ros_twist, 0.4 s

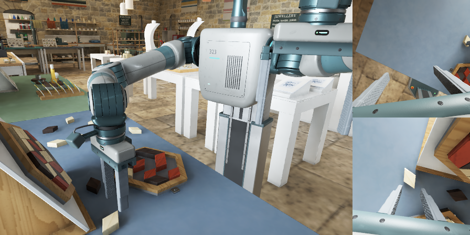R 683 44 66, -2 0 -100, -10 -100 0, 53. L 507 381 315, 0 0 -100, 40 -92 0, 128. Base. Camera 956 476 458, -71 -62 -33, -66 75 2

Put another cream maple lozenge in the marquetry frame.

right_twist: {linear: {x: 0.030, y: 0.006, z: -0.027}, angular: {x: 0.00, y: 0.00, z: 0.04}}
right_gripper: {position: 0.053}
left_twist: {linear: {x: 0.000, y: 0.001, z: 0.000}, angular: {x: 0.00, y: 0.00, z: 0.00}}
left_gripper: {position: 0.128}
cmd_vel: {linear: {x: 0.000, y: 0.000}, angular: {z: 0.000}}
